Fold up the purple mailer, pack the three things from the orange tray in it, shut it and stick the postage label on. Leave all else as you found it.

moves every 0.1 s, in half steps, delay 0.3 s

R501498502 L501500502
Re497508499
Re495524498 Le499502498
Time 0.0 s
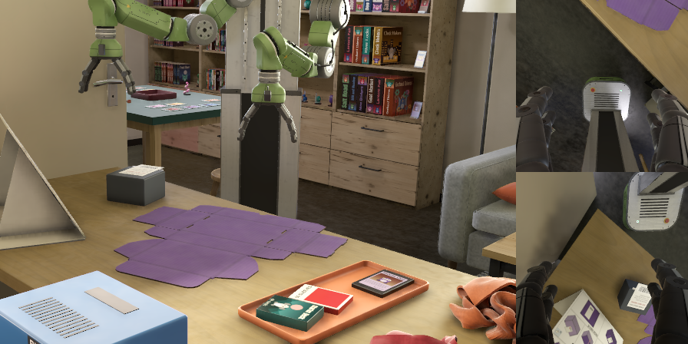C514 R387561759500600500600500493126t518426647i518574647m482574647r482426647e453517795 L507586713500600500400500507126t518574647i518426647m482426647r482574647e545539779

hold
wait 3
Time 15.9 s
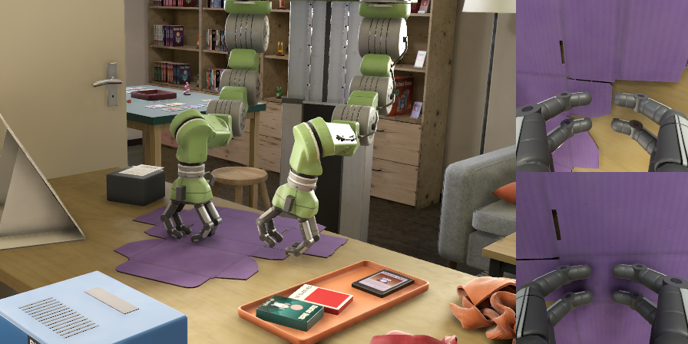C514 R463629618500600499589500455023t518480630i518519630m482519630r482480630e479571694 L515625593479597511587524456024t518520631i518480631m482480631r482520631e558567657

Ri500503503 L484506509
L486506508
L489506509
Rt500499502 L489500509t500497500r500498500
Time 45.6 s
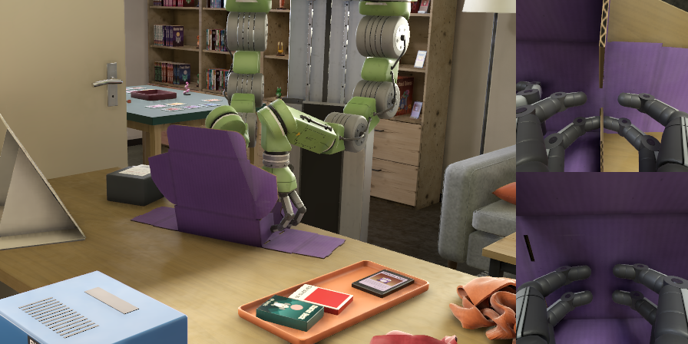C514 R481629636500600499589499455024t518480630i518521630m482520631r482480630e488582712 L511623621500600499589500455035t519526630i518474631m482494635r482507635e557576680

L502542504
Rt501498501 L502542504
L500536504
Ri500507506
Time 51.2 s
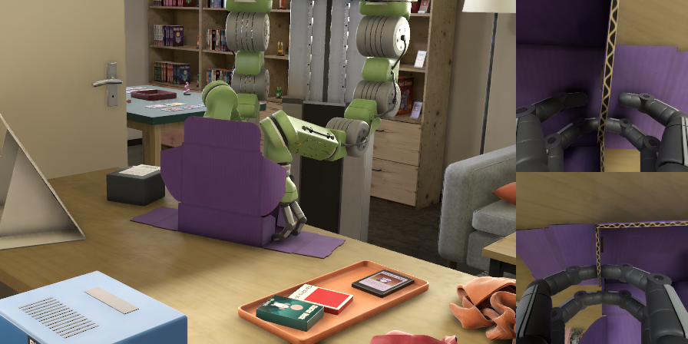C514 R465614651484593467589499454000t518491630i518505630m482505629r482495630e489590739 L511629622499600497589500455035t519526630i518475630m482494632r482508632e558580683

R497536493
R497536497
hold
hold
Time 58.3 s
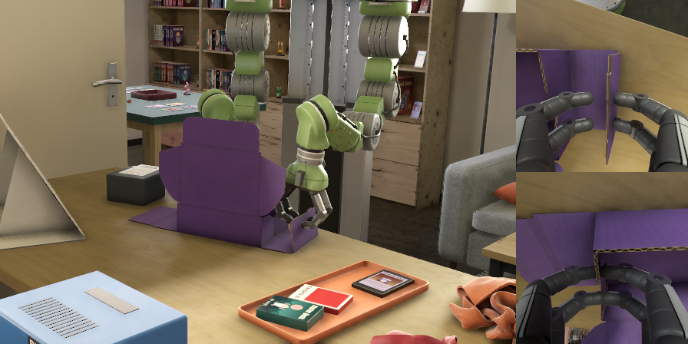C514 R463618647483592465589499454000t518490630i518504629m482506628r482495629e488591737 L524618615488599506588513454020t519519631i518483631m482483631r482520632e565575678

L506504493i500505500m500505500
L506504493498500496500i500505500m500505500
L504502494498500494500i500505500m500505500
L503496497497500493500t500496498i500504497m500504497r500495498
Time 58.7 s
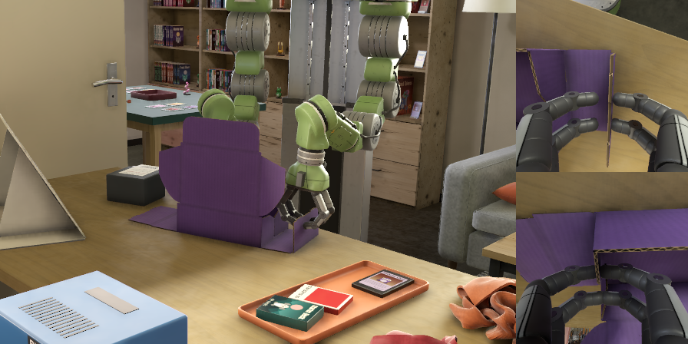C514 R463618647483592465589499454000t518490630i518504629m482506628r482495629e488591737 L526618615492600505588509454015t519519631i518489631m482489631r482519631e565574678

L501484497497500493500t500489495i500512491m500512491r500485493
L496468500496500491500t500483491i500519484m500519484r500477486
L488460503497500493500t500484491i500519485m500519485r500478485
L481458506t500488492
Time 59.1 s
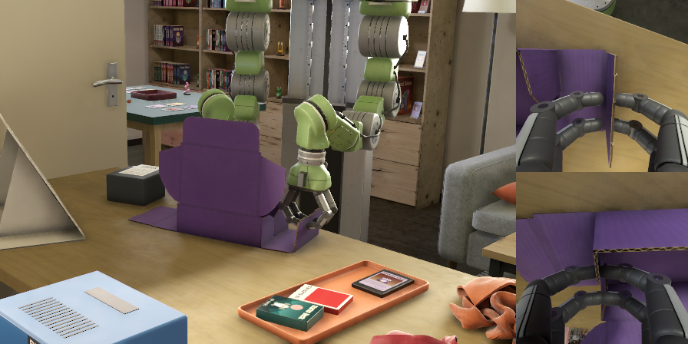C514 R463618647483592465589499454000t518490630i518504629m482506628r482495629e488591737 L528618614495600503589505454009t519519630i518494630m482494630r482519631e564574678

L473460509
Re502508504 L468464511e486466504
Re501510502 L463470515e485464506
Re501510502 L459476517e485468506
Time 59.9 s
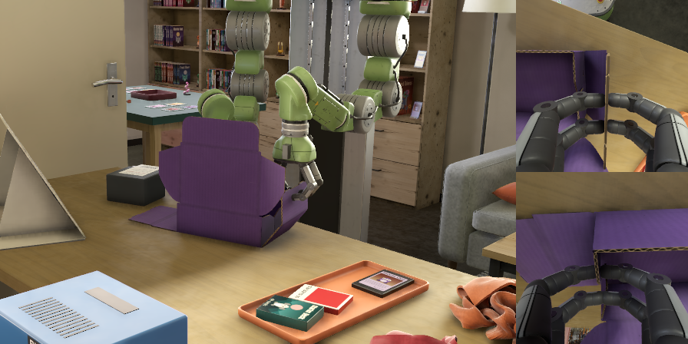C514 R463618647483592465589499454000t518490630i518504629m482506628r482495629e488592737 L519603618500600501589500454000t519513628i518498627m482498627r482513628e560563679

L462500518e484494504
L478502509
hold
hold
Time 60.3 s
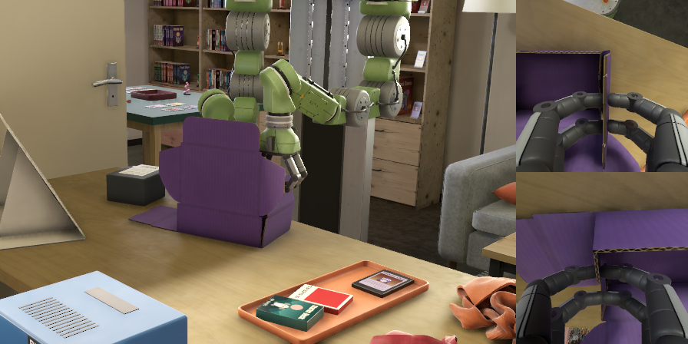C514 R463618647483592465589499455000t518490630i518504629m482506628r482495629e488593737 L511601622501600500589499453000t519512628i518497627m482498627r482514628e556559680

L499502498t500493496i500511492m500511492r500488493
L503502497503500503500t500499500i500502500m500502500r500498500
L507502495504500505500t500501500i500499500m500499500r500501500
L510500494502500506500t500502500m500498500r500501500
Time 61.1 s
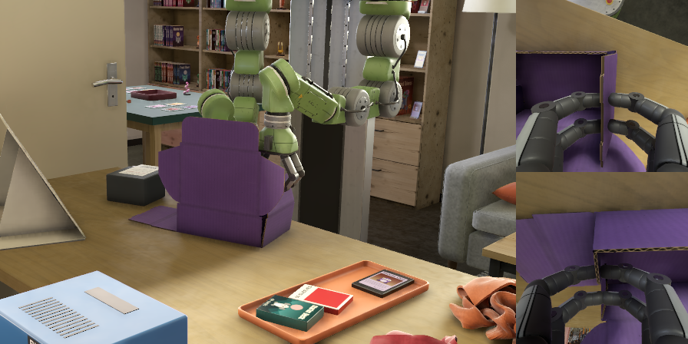C514 R463618647483592465589499455000t518490630i518504629m482506628r482495629e488592737 L510600623498600501589502454003t519515628i518496628m482496628r482516629e556559680

L586490451513500525500t499509503i500482502m500481502r500512502
L590496450516500528500m500488502
L579512456516500528500i500495501r500501501
L562530466513500527500r500498501
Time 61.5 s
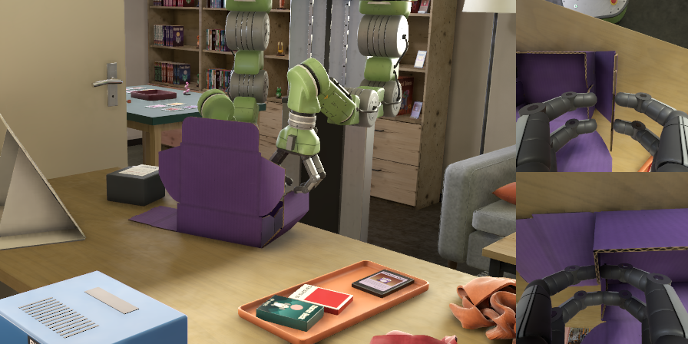C514 R463618647483592465589499455000t518490630i518504629m482506628r482495629e488592737 L522598617486599507587516454026t519525630i518482629m482483629r482525629e562559678

L531550481510500520500t500499499r500497500
L504558494507500512500m500499500r500497500
L476548510
L458528520501500502500
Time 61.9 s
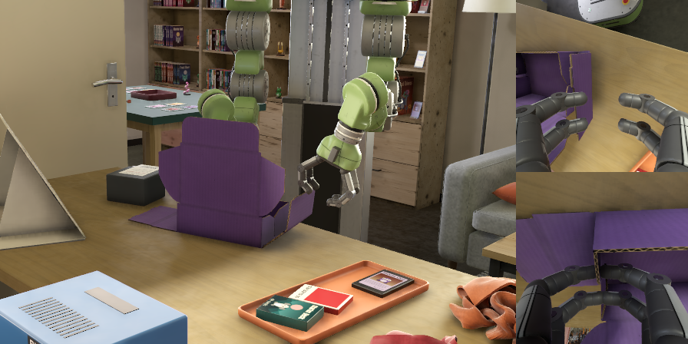C514 R463618647483592465589499455000t518490630i518504629m482506628r482495629e488592737 L536601609467593518582538457036t518527631i518475630m482475630r482528631e572560671

L447510524
L444498526
L444492526e482504514
L445494525e484502513
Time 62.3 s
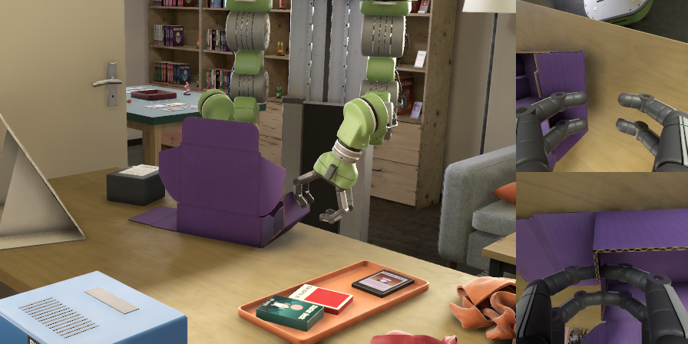C514 R463618647483592465589499455000t518490630i518504629m482506628r482495629e488592737 L531609612463591520580542458035t518526630i518475631m482474630r482526631e573566672

L447500524e485504515
L447508524
L449516523
L455522521500500500500m500499501
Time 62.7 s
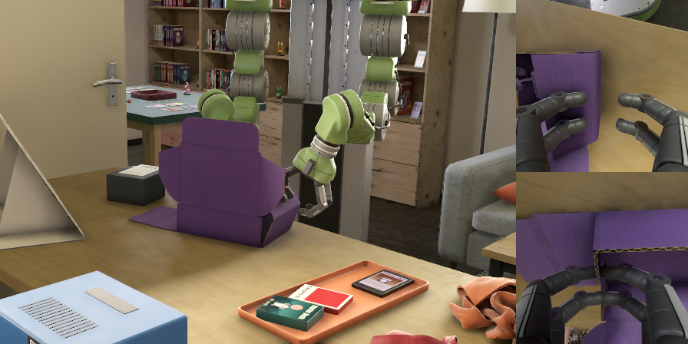C514 R463618647483592465589499455000t518490630i518504629m482506628r482495629e488592737 L520608618463591520580542458035t518526630i518475631m482474630r482526631e569568675

L465530515497500493500i500499500
L475538508491500484500
L488538503487500473500i500498501m500498502
L497534499485500469500
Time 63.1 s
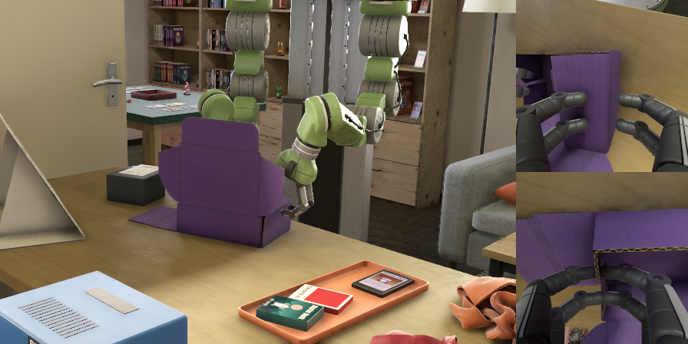C514 R463618647483592465589499455000t518490630i518504629m482506628r482495629e488592737 L511611623464591520581541458034t518526630i518475630m482475630r482526631e566570677

L501522497489500479500
hold
Li500500501
hold
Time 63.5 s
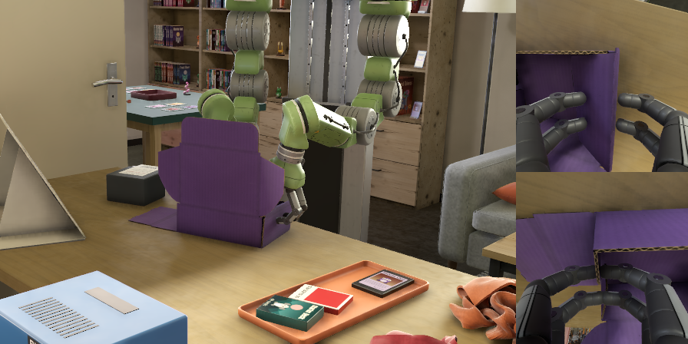C514 R463618647483592465589499454000t518490630i518504629m482506628r482495629e488592737 L509617624480597511586523454036t518526630i518473630m482473631r482526631e562571680

L500506496497500497500t500497500r500497500
L501510493484498494500t500495500m500501499r500495500
L502514488471496493500r500495500
L502518488468496490500i500501500r500495500
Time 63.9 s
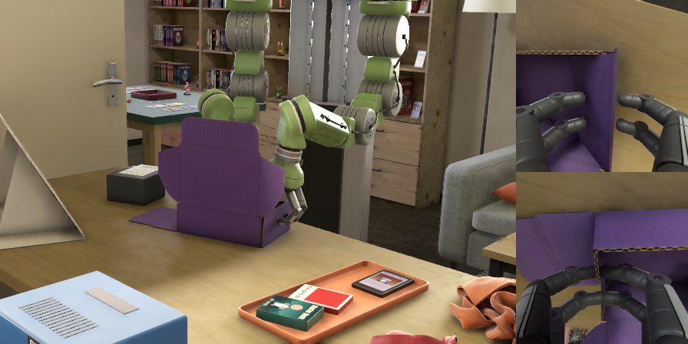C514 R463618647483592465589499454000t518490630i518504629m482506628r482495629e488592737 L509617623481598510586521454037t518526630i518473631m482473632r482526631e561571680

L504518490473496487500i500501500r500495500
R499528498 L507520491481496486500t500499500i500501500r500495500
R498520496 L505522491489498489500t500499500i500500501r500495500
R497514493 L504518494495500493500t500498500r500495500
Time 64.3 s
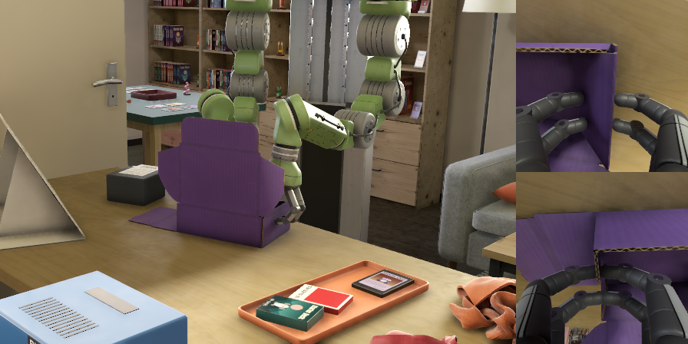C514 R463618647483592465589499454000t518490630i518504629m482506628r482495629e488592737 L510619622486599492588508454034t518521630i518470630m482474631r482520631e562575686

R496508491 L504512494498500496500r500495500
L503508497t500498500r500495500
R500508500 L502506499i500501499r500501500
L501506502t500498500r500501500
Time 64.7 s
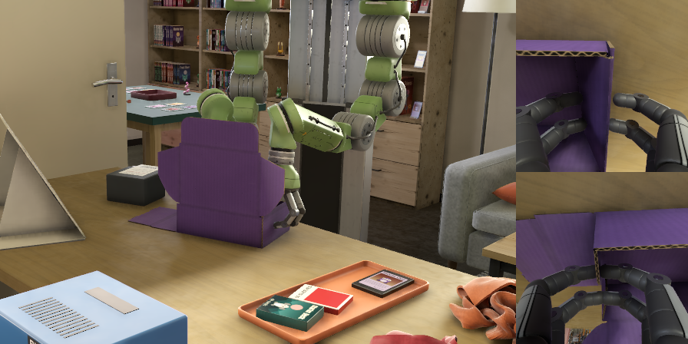C514 R463618646483592466589499454000t518490630i518504630m482506628r482495629e488592736 L510622621492599485589500454034t518520630i518469631m482473631r482515631e562577688

L501508502
L503508501t500498500
L503508501i500500501
L503510501
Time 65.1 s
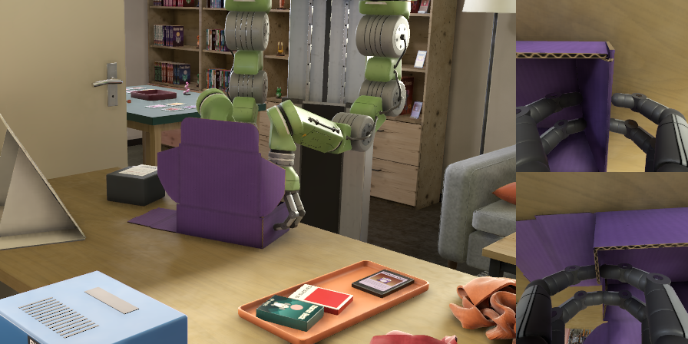C514 R463618645483592466589499454000t518490630i518504630m482506629r482496629e488592735 L510623620492599485589500455032t518518630i518469630m482473631r482514631e562577688

L503512501t500499500
L503514501t500504501i500501500m500501500
L503514501t500499498i500508497m500508497r500492496
L504514498t500493495i500518492m500518492r500483490
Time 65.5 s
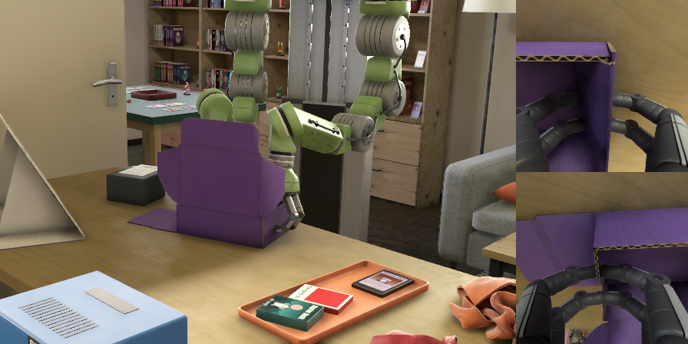C514 R462618645483592466589499454000t518490630i518504630m482506629r482496629e488592735 L510624620492599485589500455031t518516630i518469631m482472631r482515631e562577688

L504514498t500485491i500526487m500527487r500476484
L503510501t500487492i500525487m500526486r500476484
Lt500491496i500521489m500523487r500478487
Lt500495498i500515491m500517490r500481489
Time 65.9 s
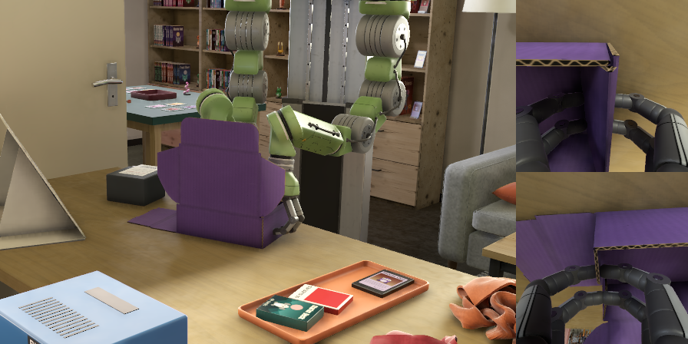C514 R462618645483592466589499454000t518490630i518504630m482506629r482495629e488592735 L511626620492599485589500455022t518513627i518474629m482476629r482513628e563578689

Lt500496499
Lt500497499i500511493m500513493r500486492
L495496504t500499500i500504498m500505498r500495498
L494492502t500501501i500499500m500499500r500500499
L493490503t500502501r500501500
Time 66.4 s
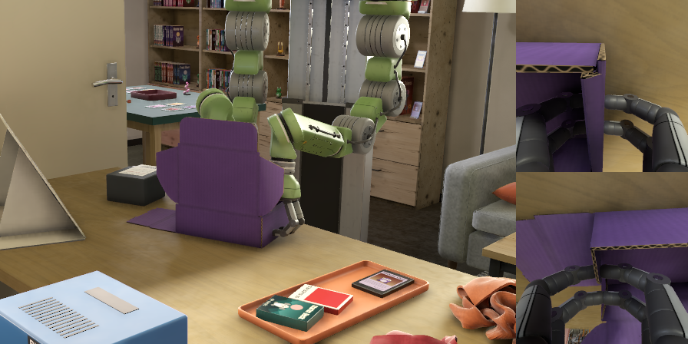C514 R462618645483593466589500455000t518490630i518504630m482506629r482496629e488592735 L511627620493599485589500455010t518508625i518482628m482482628r482508626e563579689

L494490502500500500500t500502501i500498499m500498499r500501499
R503508501 L496490502500498500500t500502499i500498499m500498499r500501499
L496490500m500497500
L496488500493500503500i500499499
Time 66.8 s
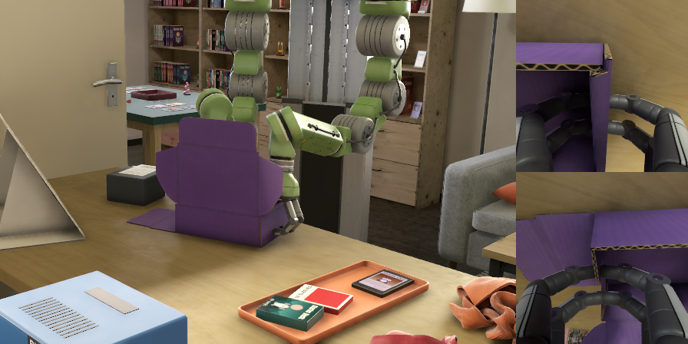C514 R462618645483593466589500455000t518490630i518504630m482506629r482496629e488592735 L510626620493599485589500455015t518511626i518480629m482481628r482511627e563578689

L496484500485502506500m500499500r500499498
L496480502476502510500r500498498
L497476499469502513500
L498476501465504515500t500498498m500501500r500497498
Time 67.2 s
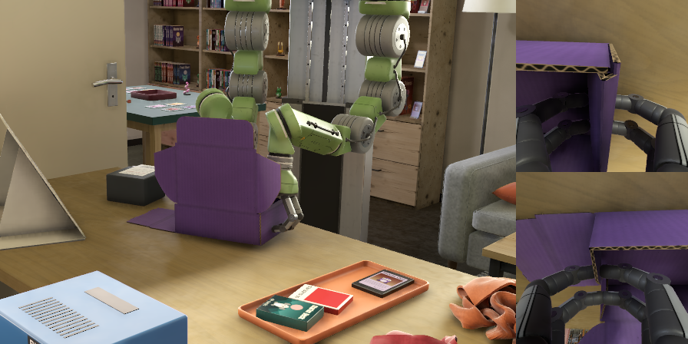C514 R462618645483593466589499455000t518490630i518504630m482506629r482495629e488592735 L510624620491598482590500456020t518513626i518477628m482478628r482513627e562578689

L497476499465504515500i500502500m500502500
L497478499465504515500m500503500r500497498
L496480500465504515500t500498498r500497498
L497482503467510509500i500503499
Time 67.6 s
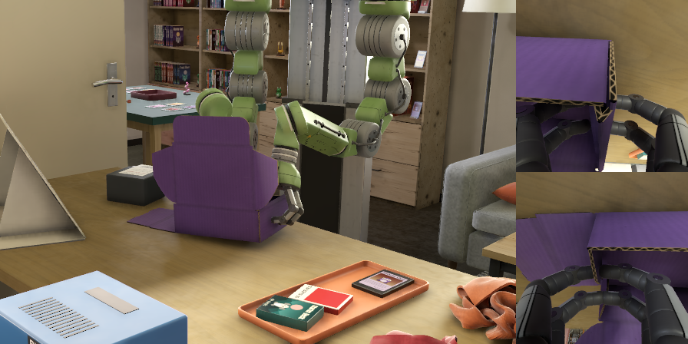C514 R462617645483592466589499455000t518490630i518504630m482506629r482496629e488592735 L509620619482591462589498454021t518513626i518476628m482478628r482513626e568583697

L497482503467516503500t500497498
L496484506466518497500
L497488508469520493500t500498500
L495492509473522487500r500495498
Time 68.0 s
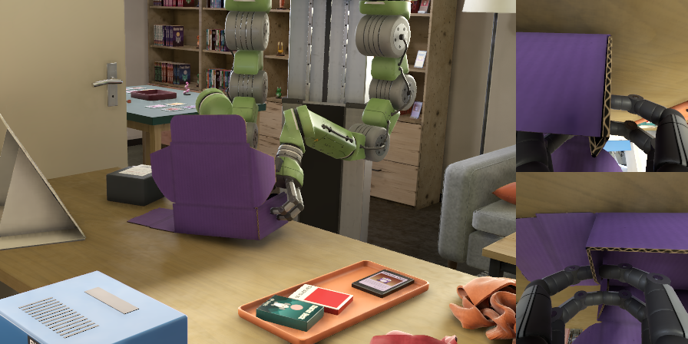C514 R462617645483592466589499454000t518490630i518504630m482506629r482496629e488592735 L508615618472577443586494450020t518513625i518477628m482481628r482512626e576588707

L494496507478522483500
L494500507486516486500t501498500r500491496
Rt500518487i500476481 Lt501499501r500488494
Lr500486492
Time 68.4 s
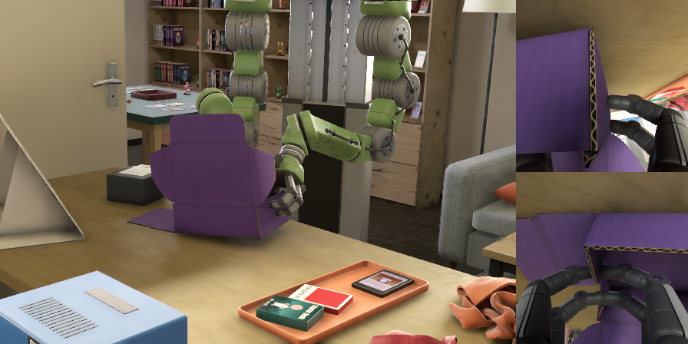C514 R463617645483593466589499455000t518490630i518504629m482506629r482496629e488592735 L507613618468566432578478442018t518512625i518478628m482481628r482518629e581589712

Lr500484491
R500510500500500500500 Lt500506506i500499502m500500503r500495499
L497504508498506496500t499506505i500498502m500502503r500499500
L496504506498508496500r500500501
L495504504i500498501m500504500
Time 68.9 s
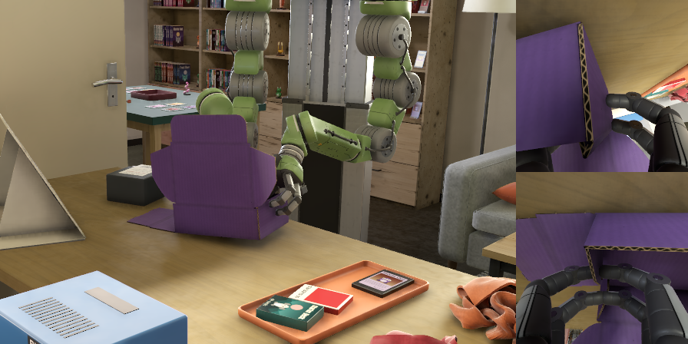C514 R463617645483593466589499455000t518490630i518504629m482506629r482496629e488592735 L507612618468565431576474440017t519511626i518478628m482481628r482519630e582589713

L496504502497506499500t500501500m500505500r500499499
L497504499m500505500
L498502496498504496500m500505500
L498504496498504496500t500501499m500505500
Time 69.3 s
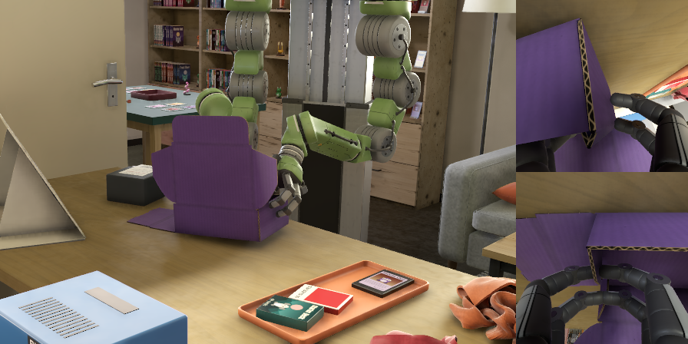C514 R463617645484593466589499455000t518490630i518504630m482506629r482496629e488592735 L506612619467565432574473438026t518517631i518475630m482483631r482523632e582589713

Lt500501500m500505500
L499510498502502499500m500505500
L499518498506502498500m500505500
L499522498507500495500m500501500r500499500
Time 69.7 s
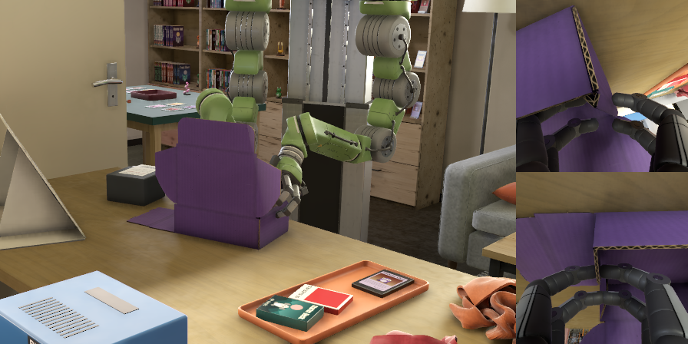C514 R462618645483592466589499455000t518490630i518504630m482506629r482496629e488592735 L506613618466565432572471436028t518519631i518475630m482489631r482521630e582590713

L500524500507500495500t500494497i500509497m500507495r500491498
L501530502511500495500t500488493i500518492m500514489r500484494
L501536502515500494500t500485491i500522488m500518485r500479491
L500542504520500492500t500488493i500517491m500513491
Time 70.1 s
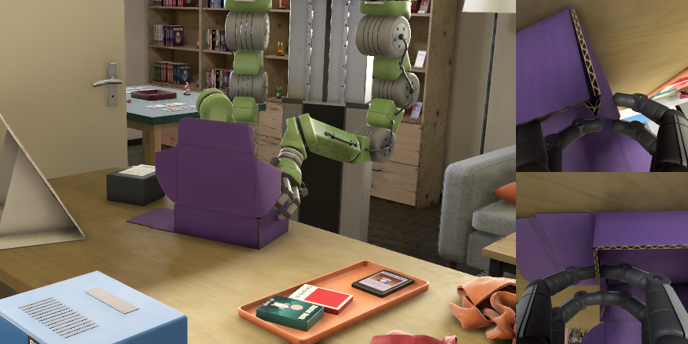C514 R462618645483592466589499455000t518490630i518504630m482506629r482496629e488592735 L506614618466567434571471435028t518519631i518475630m482494631r482521628e581589712

L499544507526500489500t500487494i500511495m500512494r500483495
L499544507534498484500t500487494m500512494r500484496
Re501504502 L500544504540498481500e458474452
L499544503544500480500t500486492i500509495
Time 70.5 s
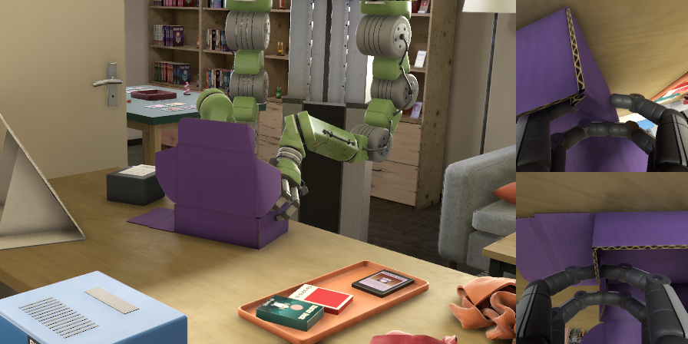C514 R463618645483592466589500455000t518490630i518504630m482506629r482496629e488592734 L506615617469573439570473433010t518515628i518489625m482502624r482514624e578589709

L499544503542500480500t500484491i500511494m500514494r500482496
L499546503531500487500
Lt500483489i500512492m500515495
L499548503
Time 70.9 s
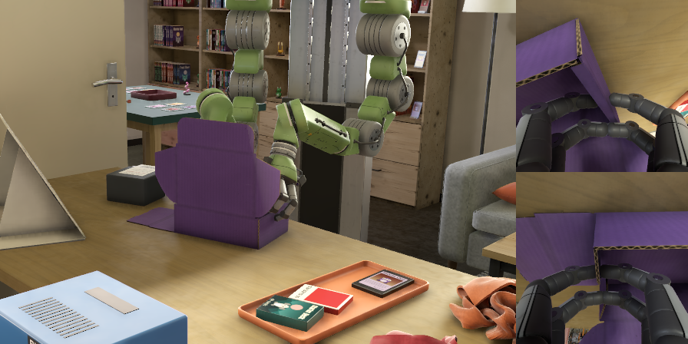C514 R463617645483592466589499455000t518490630i518504630m482506629r482496629e488592734 L506616618478587456567480429009t518515631i518490626m482501622r482514622e570583700

hold
Rt500514490i500481486m500482487r500518487
R500508500t500505497i500493496m500493496r500507496 L499542503503500501500
R499506498t500499500i500500501m500500501r500500501 L499534503490502508500
R499504498t500498500i500501500m500501500r500499500 L499528503483502511500
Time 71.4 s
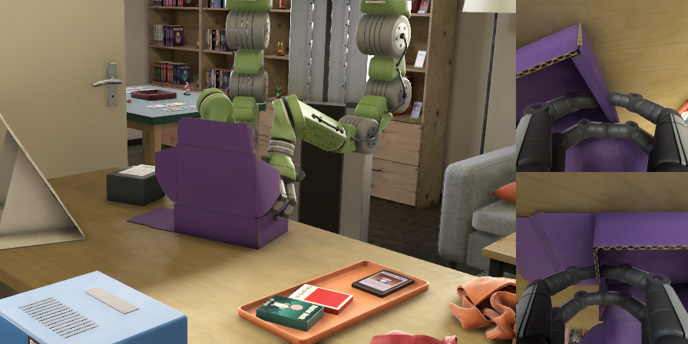C514 R463617645483592466589499455000t518490630i518504630m482506629r482496629e488592734 L506615618481590461567482428008t519514632i518490627m482501623r482513622e567581696

R499502498t500498500i500502500m500502500r500499500 L497522503483502511500m500516492r500481494
R499500498t500498500i500502500m500502500r500498499 L496522502492502506500
R499498498504500498500t500495500i500508500m500506500r500494500 L496522502499502503500
R495490498515500494500t500489501i500514500m500511501r500488500
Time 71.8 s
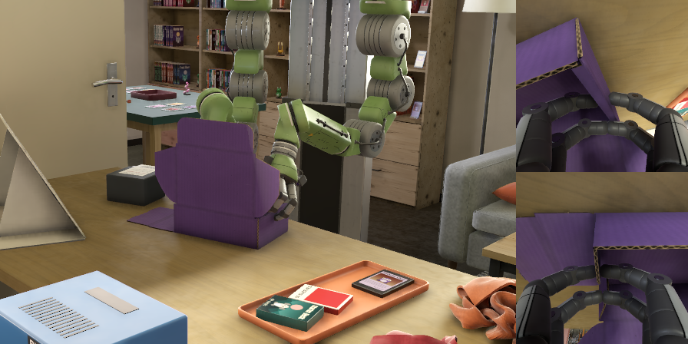C514 R463617645483593466589499455001t518488631i518505631m482507629r482494630e488592734 L506615618475583450567478429008t519514632i518490626m482502626r482513626e571584701

R491480495526502489500t500492501r500488501
R491476493531502485500t500497500m500508501
R491478493532502482500
R486478497532502482500
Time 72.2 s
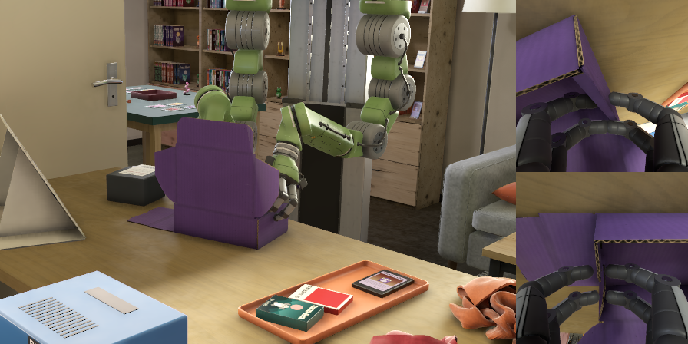C514 R462616646486595472589500455018t518480631i518514630m482514630r482486630e487591732 L506615617473580447568477430008t519514632i518490625m482502627r482513627e574585704

R477480503527502482500
R459484517513502479500
R439492530498502479500
R422504541491500478500
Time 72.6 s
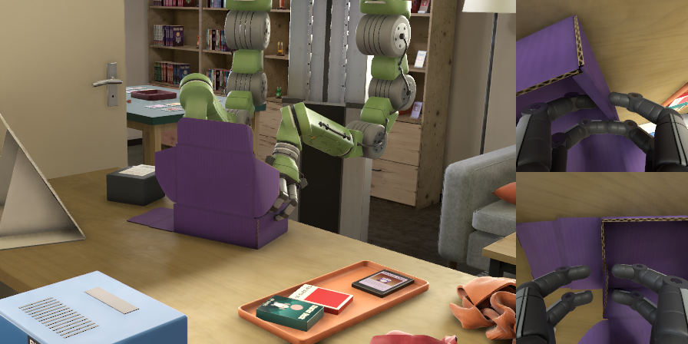C514 R460611645497600494588499453024t518480631i518520630m482520631r482480631e482580718 L506615617473580447568477430008t519514632i518489625m482502627r482513627e574585704

R414516544489500479500
R414534544490500482500
R421548539493500488500
R434548534496500491500
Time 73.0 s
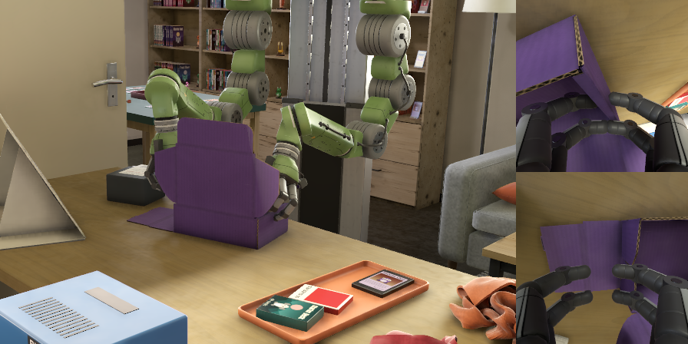C514 R448610652513599493587485453024t518480631i518520630m482520631r482480631e475576718 L506615617473580447568477430008t519514632i518489625m482502627r482513627e574585704

R450540525498500494500
R471524514
R491510504500500500500
R499500498
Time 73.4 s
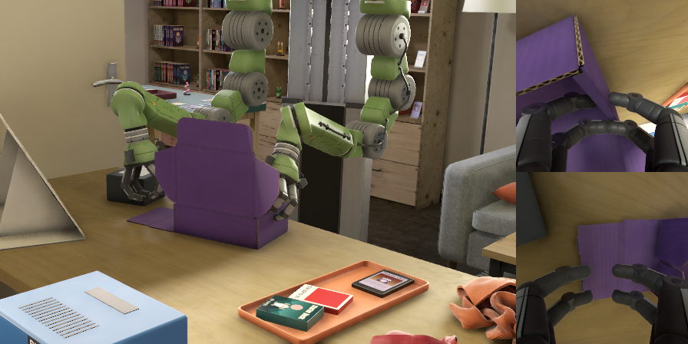C514 R433618660522597488585475454024t518480631i518520630m482520631r482480631e467580723 L506615617473580447568477430008t519514632i518489625m482502627r482513627e574585704

hold
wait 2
R500500500
hold
R500500500
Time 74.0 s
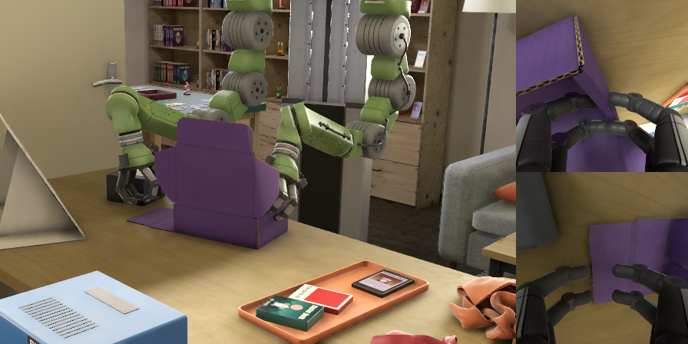C514 R430620662523597488585474454024t518480631i518520630m482520631r482480631e466581724 L506615617473580447568477430008t519514632i518489625m482502627r482513627e574585704

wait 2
R497518499
R496536500500498500500
R496544502
R500538500
R507524495
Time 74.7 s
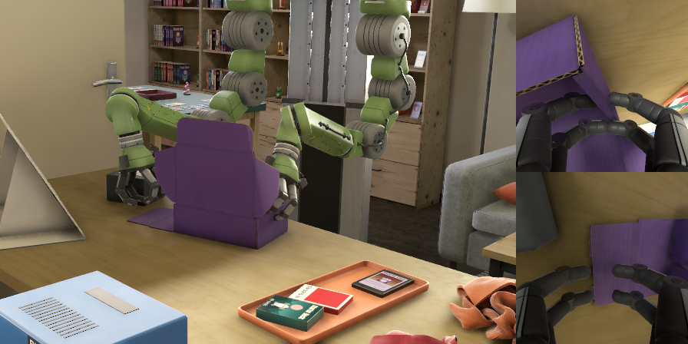C514 R430623662523597488585474454024t518480631i518520630m482520631r482480631e466581724 L506615617473580447568477430008t519514632i518489625m482502627r482513627e574585704

R512508493
R517508493
R515508494
R511506495499500498500
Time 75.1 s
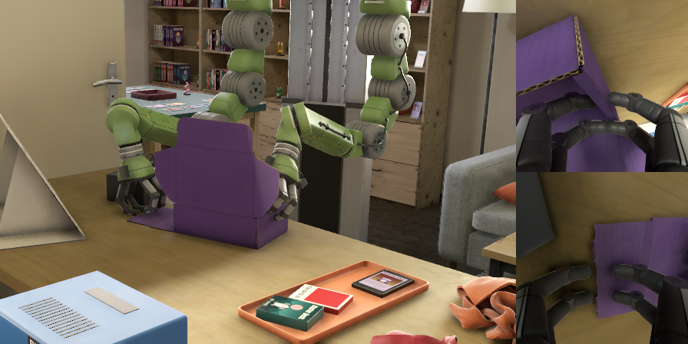C514 R431628661522597488585475455024t518480630i518520630m482520631r482480630e467584724 L506615617473580447568477430008t519514632i518490625m482502627r482513627e574585704

R507504497
R507496497500500500500t501501500
R511486495
R514474492
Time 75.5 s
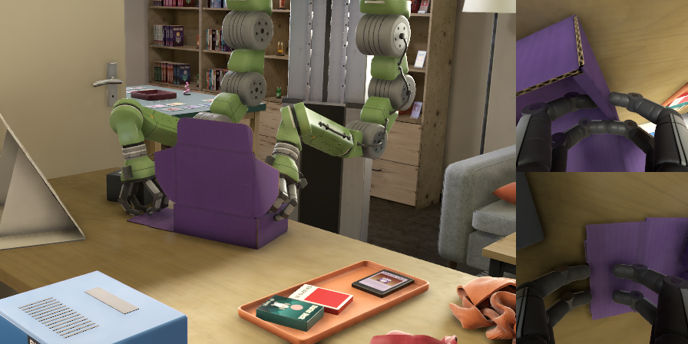C514 R432628660522597488586475455025t518479630i518520630m482520631r482479631e468585724 L506615617473580447568477430008t519514632i518490625m482502627r482513627e574585704

R520466490502500499500t500504499r500504499
R527464487
R532466484t500505498i500499500m500499500r500504498
R539472479t500507497i500496498m500495498r500508496e511482495 Le500506500
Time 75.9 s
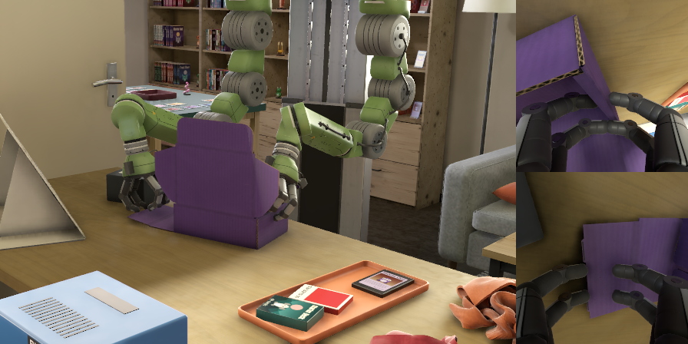C514 R433624660521597488586476454028t519476632i518520630m482520631r482476632e468584724 L506615617473580447568477430008t519514632i518490625m482502627r482513627e574585704

R545480477t500508497i500494498m500494498r500509496
R548488476
R548498476
R545508479501498497500i500498499m500498499r500503501
